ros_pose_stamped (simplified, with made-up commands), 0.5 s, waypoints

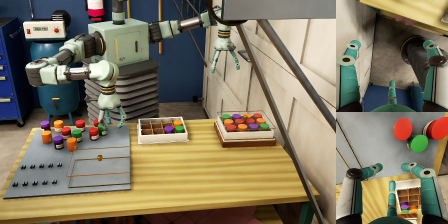R 453 -322 97, 0 0 -100, -29 96 0, 49, tips 0 -33 147, 28 16 147, -28 17 147. L 489 306 235, 0 0 -100, 22 -98 0, 142, tips 0 82 147, 71 -41 147, -71 -41 147. Base. Camera 1550 -906 769, -69 56 -45, 63 78 0
right_pose: {position: {x: 0.4530, y: -0.3222, z: 0.0971}, orientation: {x: -0.148, y: 0.989, z: 0.002, w: 0.002}}
right_gripper: {position: 0.0493}
right_thumb: {thumb_x: 0.0000, thumb_y: -0.0327, thumb_z: 0.1467}
right_index: {index_x: 0.0282, index_y: 0.0161, index_z: 0.1466}
right_middle: {middle_x: -0.0282, middle_y: 0.0168, middle_z: 0.1470}
left_pose: {position: {x: 0.4894, y: 0.3063, z: 0.2348}, orientation: {x: 0.994, y: 0.109, z: -0.001, w: 0.001}}
left_gripper: {position: 0.1421}
left_thumb: {thumb_x: 0.0000, thumb_y: 0.0820, thumb_z: 0.1466}
left_index: {index_x: 0.0711, index_y: -0.0410, index_z: 0.1465}
left_middle: {middle_x: -0.0711, middle_y: -0.0411, middle_z: 0.1465}
base: {forward: 0.0000, left: 0.0000, turn_left: 0.000}

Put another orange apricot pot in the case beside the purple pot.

right_pose: {position: {x: 0.4018, y: -0.4688, z: 0.0922}, orientation: {x: -0.148, y: 0.989, z: 0.000, w: 0.001}}
right_gripper: {position: 0.0495}
right_thumb: {thumb_x: 0.0000, thumb_y: -0.0324, thumb_z: 0.1466}
right_index: {index_x: 0.0284, index_y: 0.0160, index_z: 0.1465}
right_middle: {middle_x: -0.0283, middle_y: 0.0168, middle_z: 0.1470}
left_pose: {position: {x: 0.4894, y: 0.3058, z: 0.2349}, orientation: {x: 0.994, y: 0.109, z: -0.001, w: 0.000}}
base: {forward: -0.0002, left: 0.0001, turn_left: 0.000}
